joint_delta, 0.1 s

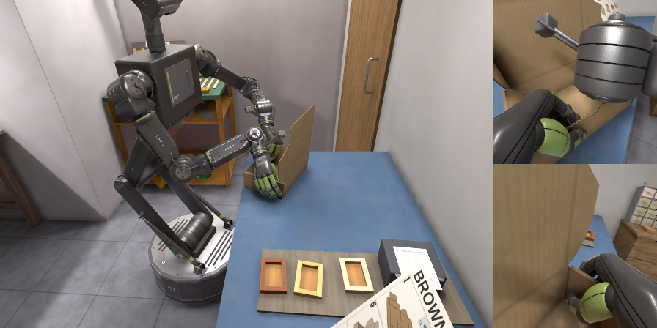R joints 27 2 -45 86 -40 -105 115, 531 -130 29, 51 -14 -85, 18 -95 27, 13, tips 17 41 122, 22 70 126, 4 69 124, -12 64 122, -27 66 109. L joints 37 42 -60 112 51 -45 44, 420 32 46, -17 -48 -86, -91 42 -5, 0, tips 21 -41 123, 23 -54 126, 4 -49 123, -12 -45 120, -26 -50 109. Torso joints 425. Base. Camera 801 -939 694, -36 76 -54, 92 39 -6

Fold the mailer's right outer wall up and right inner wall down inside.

R468548499623513510464533t498473502i499510499m500507501r500511500l500511500 L511494482465545502454500t501464479i496524488m501508496r501503499l499500500 B500500500
